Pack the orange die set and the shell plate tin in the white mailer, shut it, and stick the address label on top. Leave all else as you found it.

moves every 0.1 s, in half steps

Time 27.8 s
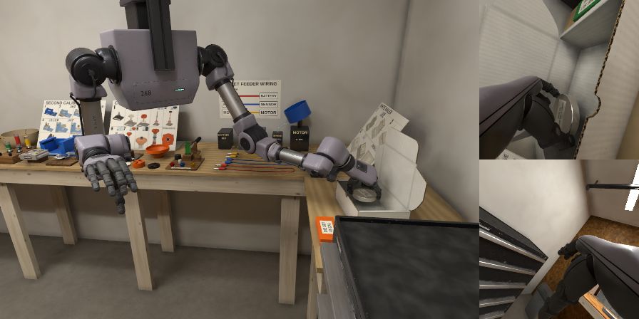C520 R437574392541570441544429446096t515488623i526605624m505606625r484606622l460602603e373595496 L608622486526587543410505544048t515495625i525407626m505455563r488457556l472460551e512582529

L499542499
L499530499
L500518500t501480499i498521500
L500512500t501485499i499516500
Lt500495500i499505500
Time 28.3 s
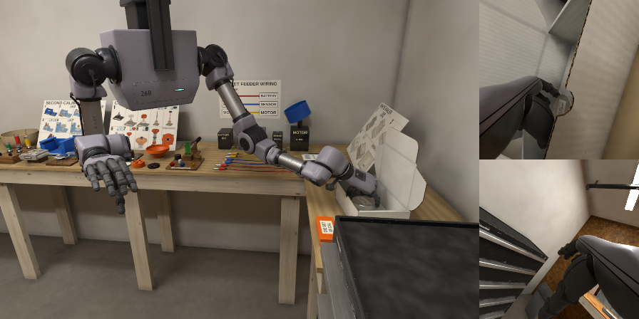C520 R437574392541570441544429446096t515488623i526605624m505606625r484606622l460602603e373595496 L608628485526587542410506544049t514495624i525407626m505455563r488457556l472460551e512583528

Lt501500500i500499500
Lt501500500
Lt501501500i500499500
hold
Lt501503500i500498500
Lt501510500i500494500m500501503r500501503l500501502
Lt502512500m500501507r500501505l500501504
Lt501511499i500498500m500502507r500501505l500501504
Lt501505499i500502500m500500506r500501505l500501505
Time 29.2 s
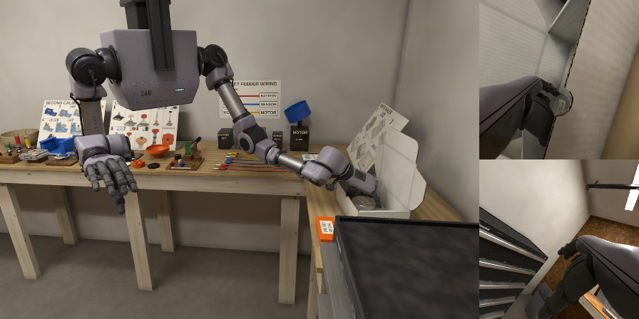C520 R437574392541570441544429446096t515488623i526605624m505606625r484606622l460602603e373595496 L607629485526587542410505544066t515508624i525399625m505457569r488458560l473461555e512583528

Lt500499500m500500504r500501505
Lt500497500m500499503r500501504l500501503
Lt500497501l500501502
Lm500500501r500501501
hold
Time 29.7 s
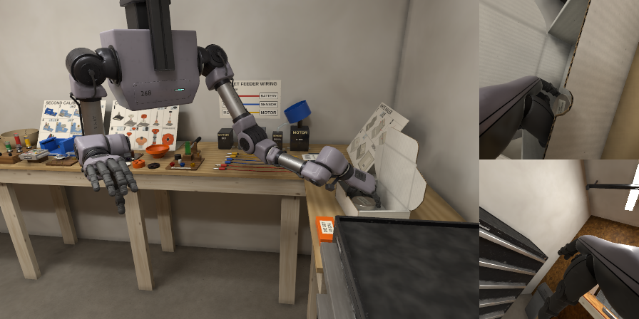C520 R437574392541570441544429446096t515488623i526605624m505606625r484606622l460602603e373595496 L607629485526587542410505544063t515507624i525401625m505456574r489460566l473462559e512583528

Rr500499500 Lt500498500
Rr502480501l502492504 Lt499498500
Rr504448487l508464505
Rr505438457l512440485
Rr503459447l510447458 Lt500501500
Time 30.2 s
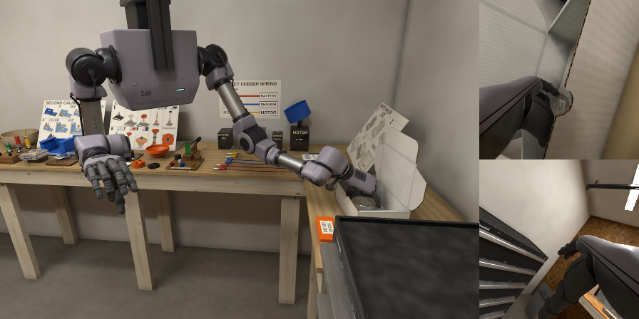C520 R437574392541570441544429446096t515488623i526605624m505606625r488554607l468563607e373595496 L607629485526587542410505544061t514505625i525401625m505457574r489460566l473462559e512583528

Rr500486460l505473455
Rr500499484
Rr500500495l500501490
Rt500501500i500499500m500498500l500501496
Rt500504501i500498500l500501497 L500494500
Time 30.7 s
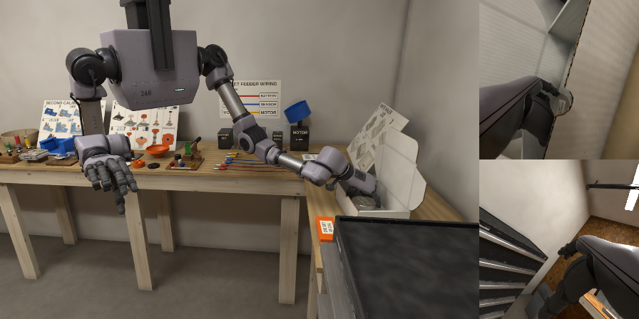C520 R437574392541570441544429446096t515488623i526605625m505606625r489540567l473537561e373595496 L608629485526587542410505544062t514506624i525401625m505457574r489460566l473462559e512583528

Rt500501500i500499500m500499500 L500488500
Rt500501501i500499501m500498500 L501474501
Rt500502501i500498501m500497500 L500456500
L501438499
Rt500503500i500497500 L499424496500502500500
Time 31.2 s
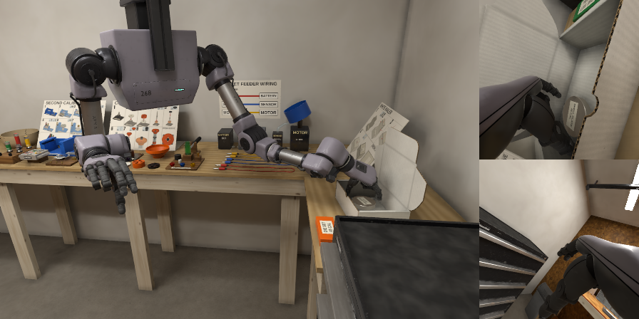C520 R437574392541570441544429446096t515492624i526602625m505602625r489540566l473538559e373595496 L608619485526587542410506544062t514506624i525401625m505457574r489460566l473462559e512582529

Rt500501500i500499500 L492418488494504500500
Rt500508502i500497501m500496501r500500499 L481416480487508498500
Rt500501500i500499500m500499500r500500499 L467420468480514497500
Rt500503500i500496500m500496500r500499500 L454422458475520496500
Rt500504501i500498501m500498500r500500499 L443424452468522495500
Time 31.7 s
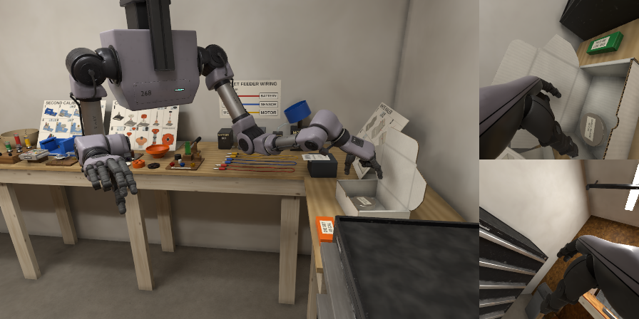C520 R437574392541570441544429446088t515496625i525598626m505600626r489540566l473538559e373595496 L601596478532591526416515552062t514506624i525401625m505457574r489460566l473462559e510584530

Rt500516501i500493501m500492500r500500497l500500498 L436424453465524495500
Rt500500499i500498499m500498500r500500501l500500501 L430420458463526493500
Rt500496498i500501498m500497499r500500502l500500501 L430418467463526493500
Rt500494498i500501499m500499500r500500502 L427420478465524492500
Rt500504500i500498500m500496500 L425418485466524491500
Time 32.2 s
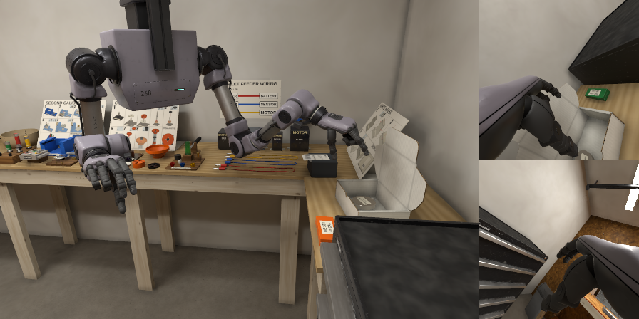C520 R437574392541570441544429446081t515499625i525596625m505594625r489540566l473538560e373595496 L582574466541590487432540561062t515506624i525401625m505457574r489460566l473462559e501589534

Rt500518501i499491501m500490500r500500497l500500498 L424416492468524492500
Rt500501500i500498500m500499500r500501500l500500499 L428420499471522492500
Rr500500501l500500501 L433424505472520491500
Ri500502499l500500501 L443438507476518492500
L457456507482514495500
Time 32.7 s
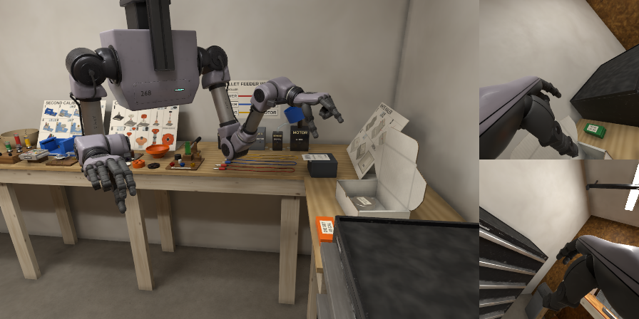C520 R437574392541570441544429446074t515503625i525592625m505591625r489540566l473538560e373595496 L563553465543579456448562560062t515506624i525401625m505457574r489460566l473462559e493592536

L474472505487508498500
L487486501
hold
hold
hold
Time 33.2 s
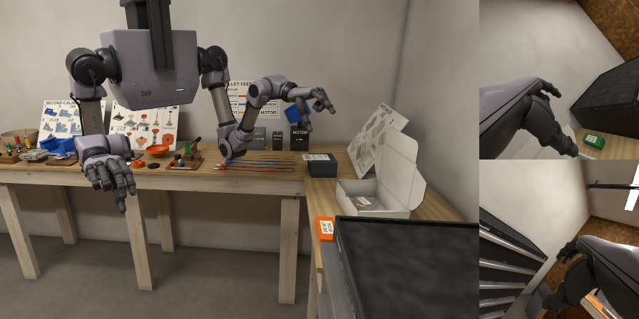C520 R437574392541570441544429446075t515502625i525592625m505592625r489540566l473538560e373595496 L560549465542576450451565558062t515506624i525401625m505457574r489460566l473462559e492592537

hold
B501504507
B503511518
B504519531
B505526542
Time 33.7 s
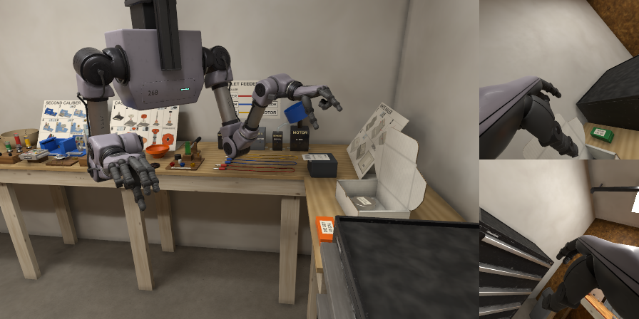C520 R448573395544570443547429448075t515502625i525592625m505592625r489540566l473538560e379595495 L567549474545576452448565555062t515506624i525401625m505457574r489460566l473462559e495592542

B507533553
B508538562
B508542568
B508544572
B508545574
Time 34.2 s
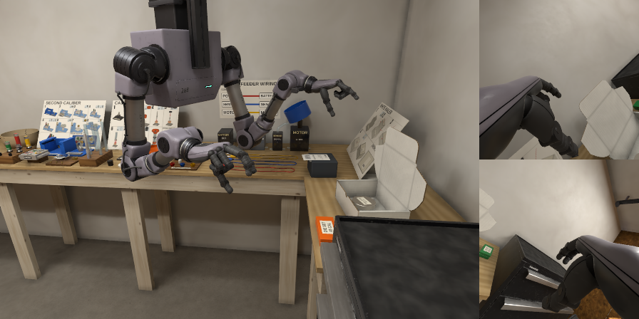C520 R504574418557570457559429462075t515502625i525592625m505592625r489540566l473538560e407595497 L597549527556576466435565539062t515506624i525401625m505457574r489460566l473462559e509592570

B508545575
B508543571
B508541567
B507537560
B506531551
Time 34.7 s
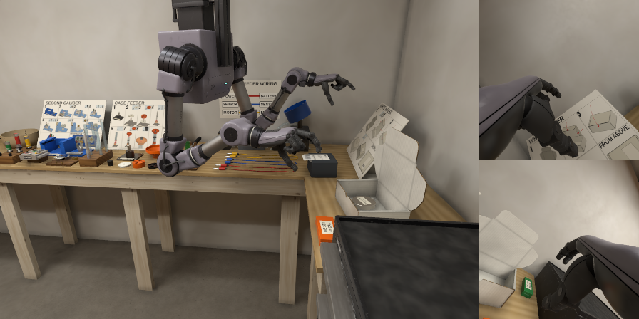C520 R546574451566570471566429477075t515502625i525592625m505592625r489540566l473538560e437595505 L611549578562576480428565523062t515506624i525401625m505457574r489460566l473462559e516592603

B505525542
B504518530
B502510517
hold
hold
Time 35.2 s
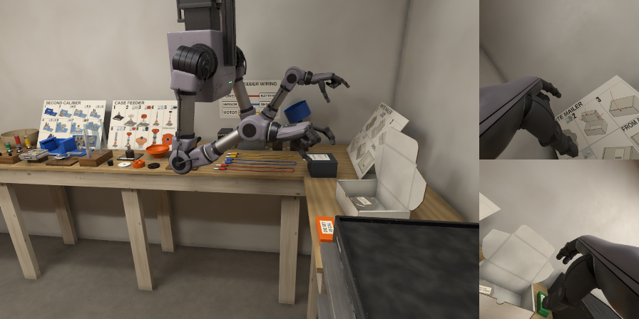C520 R560574467568570478568429484075t515502625i525592625m505592625r489540566l473538560e447595510 L613549600564576486426565516062t515506624i525401625m505457574r489460566l473462559e516592616

hold
hold
hold
hold
R504508496497500506500
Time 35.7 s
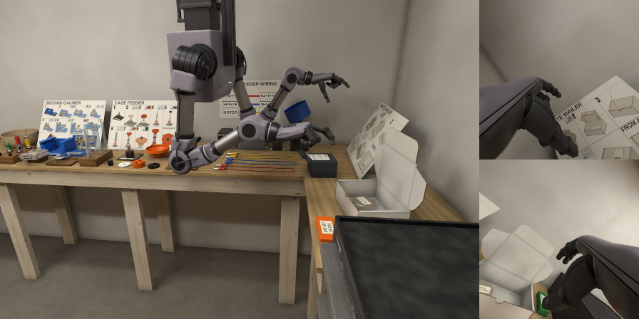C520 R560574466568570478569429484075t515502625i525592625m505592625r489540566l473538560e446595510 L613549599564576486426565516062t515506624i525401625m505457574r489460566l473462559e516592615

R509520489495502513500
R515532481492504518500
R519546474489504527500
R522554465486504538500
R524558461485506542500
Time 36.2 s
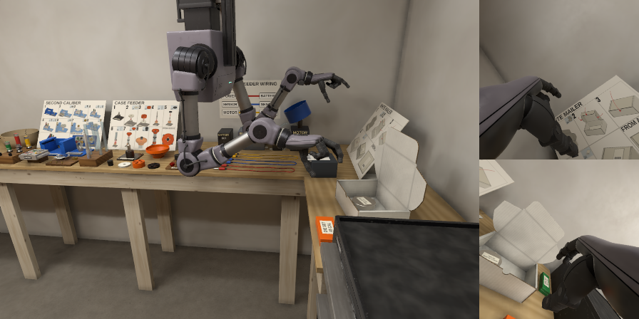C520 R564586459547582468584447488075t515502625i525592625m505592625r489540566l473538560e455596506 L613549599564576486426565516062t515506624i525401625m505457574r489460566l473462559e516592615

R520556460485506545500
R514550462486506543500
R510544461487506545500
R507538463487504545500
R504530469489502541500
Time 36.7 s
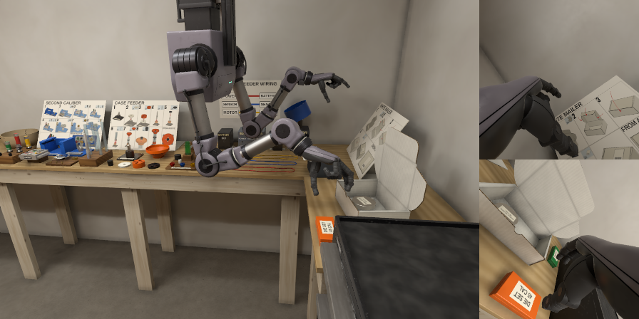C520 R566599448510589456598484488075t515502625i525592625m505592625r489540566l473538560e472595502 L613549599564576486426565516062t515506624i525401625m505457574r489460566l473462559e516592615

R501522475493504534500
R499514482496504525500
R500508489497502517500
hold
hold
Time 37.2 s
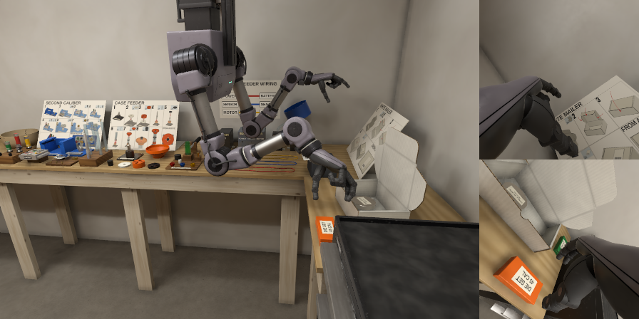C520 R565602444493588454599500486075t515502625i525592625m505592625r489540566l473538560e480593500 L613549599564576486426565516062t515506624i525401625m505457574r489460566l473462559e516592615

hold
R499512499
R497526497
R495544494
R493558493500498500500
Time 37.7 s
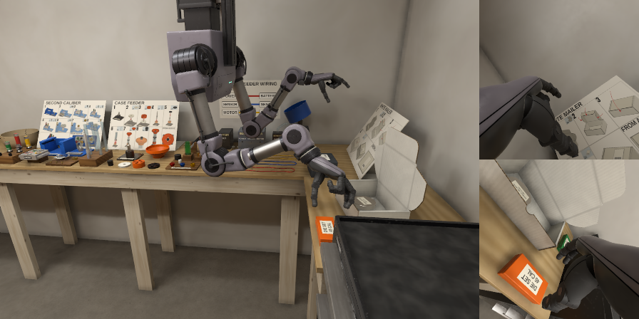C520 R565609443493588454599500487075t515502625i525592625m505592625r489540566l473538560e478593500 L613549599564576486426565516062t515506624i525401625m505457574r489460566l473462559e516592615

R492566494
R493566496
R497558497
R499552499
R500540500
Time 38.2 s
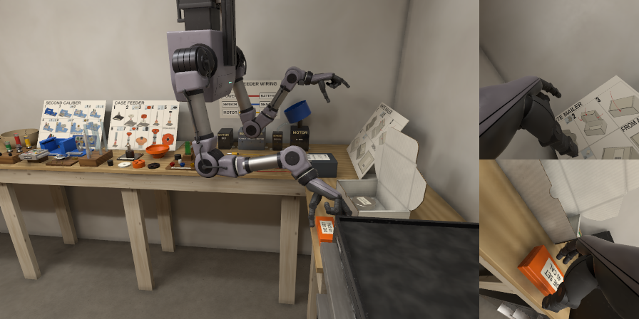C520 R564625442494588454599500487075t515502625i525592625m505592625r489540566l473538560e472595500 L613549599564576486426565516062t515506624i525401625m505457574r489460566l473462559e516592615

R500530500
R500520500
R500512500t500501500i500497500m500498500
Rt500504500i499494500m500495500
Ri499493500
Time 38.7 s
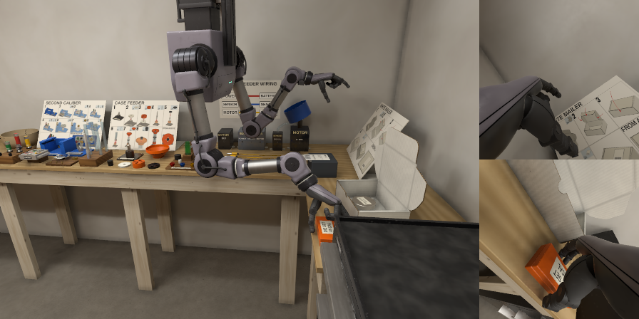C520 R564629442494588454599500487070t515504625i524589625m505589625r489540566l473538560e471595501 L613549599564576486426565516062t515506624i525401625m505457574r489460566l473462559e516592615

Rt500504500i499493501m500495500
Rt500504500i499494501m500495500
Rt500504500i499494500m500495500
Rt500504500i500496500m500495500
Rt500504500i500496500m500495500
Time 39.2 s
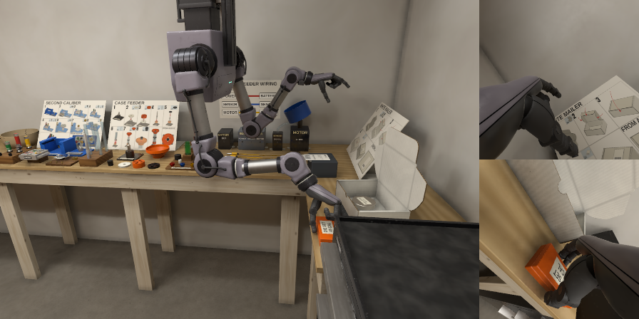C520 R564629442494588454599500487057t515510625i524582625m505581625r489540566l473538560e471595501 L613549599564576486426565516062t515506624i525401625m505457574r489460566l473462559e516592615

Rt500504500i500495500m500495500
Rt500504500m500495500
Rt500499500i500495500m500495500
Ri500495500m500500499
Ri500495500
Ri499495500m500501500
Rt500511499i500495499m500494499r500500499l500500499
Rt501522497i499490498m500489498r500500497l500500497
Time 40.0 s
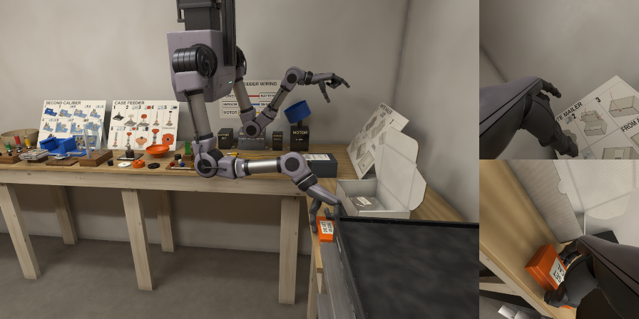C520 R564629442494588454599500487052t515511624i523577626m505578625r489540566l473538559e471595501 L613549599564576486426565516062t515506624i525401625m505457574r489460566l473462559e516592615

Rt502530494i499485497m500485496
Rr500500497
Rt502530494i499483497m500484496r500500497l500500498
Rt502529494r500500497l500500498
Rr500500497l500500498
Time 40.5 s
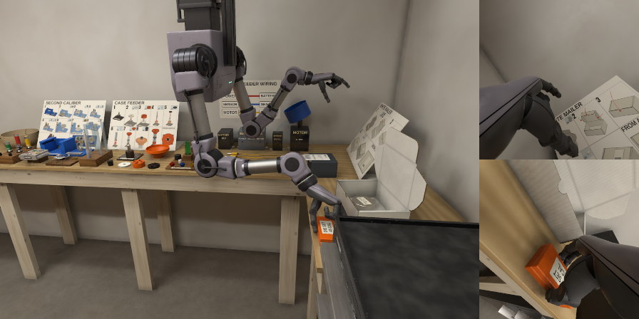C520 R564629442494588454599500487048t515513624i523576625m505576625r489540561l473538555e471595501 L613549599564576486426565516062t515506624i525401625m505457574r489460566l473462559e516592615

Rr500500497l500500498
R497496500
R497486500t502530494r500501498l500501498
R500468500
R504448499
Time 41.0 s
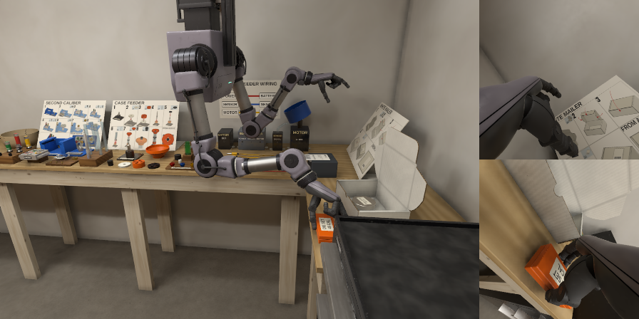C520 R563625443494588454599500487048t515512624i523576625m505576625r488541558l473539552e471595500 L613549600564576486426565516062t515506624i525401625m505457574r489460566l473462559e516592615

R504430499i499485497r500501499l500501499
R501420499
R504418502499496501500
R508426503499490501500r500501499l500501499
R517446506500480500500
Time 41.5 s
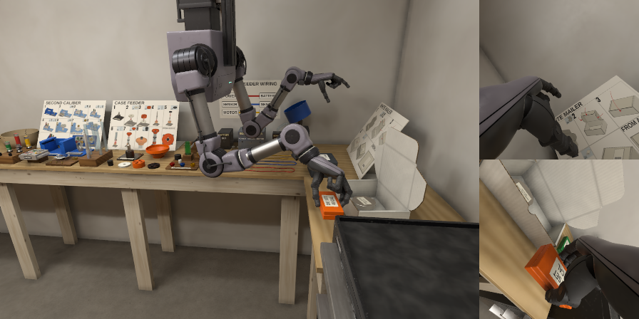C520 R565605443497588453600500493048t515513624i523576625m505576625r488542556l472540551e476593498 L613549600564576486426565516062t515506624i525401625m505457574r489460566l473462559e516592615

R524466511500472500500
R532482514500462500500
R538494517500454500500
R538498517500452500500
R539500518501452499500
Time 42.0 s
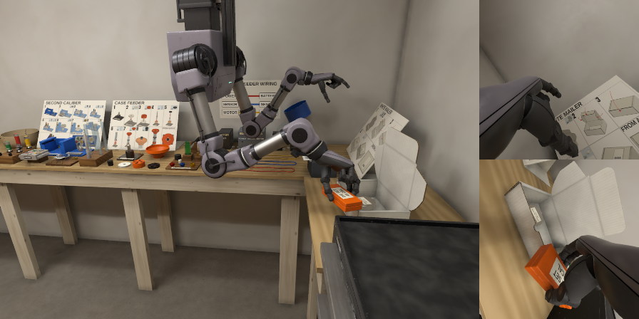C520 R575602448515588455595501532048t515513624i523576625m505576625r488543556l472540551e479592491 L613549600564576486426565516062t515506624i525401625m505457574r489460566l473462559e516592615

R541500517503450500500
R541500517501450501500
R542498515500450500500
R539500515501452499500
R539500515501450499500
